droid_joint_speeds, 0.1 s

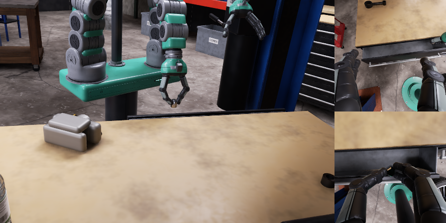R joints -10 3 -25 31 59 14 97, 526 -116 908, 29 -13 -95, -42 -91 0, 11, tips 0 -14 145, 12 14 146, -12 13 146. L joints 13 -3 18 31 -8 12 42, 532 219 1119, 58 -37 -72, -57 -82 -4, 126, tips 0 75 145, 12 -74 147, -12 -74 147. Camera 1278 -824 1350, -67 61 -43, 64 76 8

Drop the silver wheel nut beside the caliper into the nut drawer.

[-0.07, 0.14, 0.14, 0.02, 0.05, -0.18, -0.09, 1.00, 0.000, 0.000, 0.000, 0.000, 0.000, 0.000, 0.000, 0.000, 0.000, 0.00, 0.00, 0.00, 0.00, 0.00, 0.00, 0.00, 0.00, 0.000, 0.000, 0.000, 0.000, 0.000, 0.000, 0.000, 0.000, 0.000]
